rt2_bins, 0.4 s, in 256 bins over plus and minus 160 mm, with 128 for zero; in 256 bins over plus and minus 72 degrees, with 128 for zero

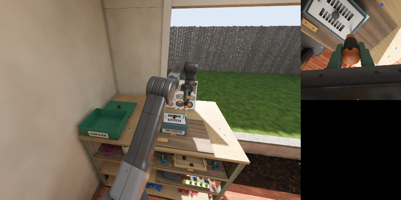R 449 -582 1152, 0 0 -100, 19 -98 0, 31. Camera -87 -42 1577, 77 -36 -52, -43 -90 0

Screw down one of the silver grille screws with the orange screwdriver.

0 127 129 126 128 128 204 206
